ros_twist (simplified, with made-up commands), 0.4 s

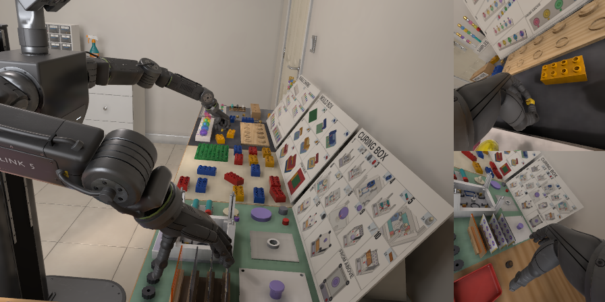R 519 -484 167, 0 0 -100, 87 49 0, 81, tips 13 -10 103, 18 89 104, 3 90 105, -11 90 102, -24 88 86. L 535 674 -3, 0 0 -100, -85 -53 0, 3, tips 15 -27 90, 15 -48 91, 6 -37 56, -8 -34 50, -18 -34 45. Base. Camera 558 -903 515, 0 93 -36, 100 3 8

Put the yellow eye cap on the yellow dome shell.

right_twist: {linear: {x: 0.000, y: 0.000, z: 0.000}, angular: {x: 0.00, y: 0.00, z: 0.00}}
right_gripper: {position: 0.081}
right_thumb: {thumb_x: 0.000, thumb_y: 0.000, thumb_z: 0.000}
right_index: {index_x: 0.000, index_y: 0.000, index_z: 0.000}
right_middle: {middle_x: 0.000, middle_y: 0.000, middle_z: 0.000}
right_ring: {ring_x: 0.000, ring_y: 0.000, ring_z: 0.000}
right_little: {little_x: 0.000, little_y: 0.000, little_z: 0.000}
left_twist: {linear: {x: -0.013, y: 0.009, z: 0.135}, angular: {x: 0.00, y: 0.00, z: 0.00}}
left_gripper: {position: 0.000}
left_thumb: {thumb_x: 0.000, thumb_y: 0.000, thumb_z: 0.000}
left_index: {index_x: 0.000, index_y: 0.000, index_z: 0.000}
left_middle: {middle_x: 0.000, middle_y: 0.000, middle_z: 0.000}
left_ring: {ring_x: 0.000, ring_y: 0.000, ring_z: 0.000}
left_little: {little_x: 0.000, little_y: 0.000, little_z: 0.000}
cmd_vel: {linear: {x: 0.000, y: 0.000}, angular: {z: 0.000}}
